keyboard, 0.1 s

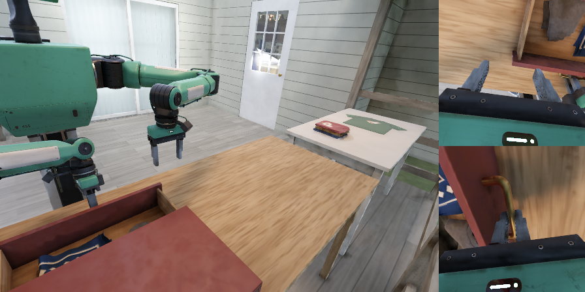R -375 531 546, 21 94 -25, -63 33 71, 12. L -148 368 635, 0 100 0, -76 0 -65, 75. Base. Camera 1391, 3 44 90, 100 -7 0

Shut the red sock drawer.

R> d15 s16 x12
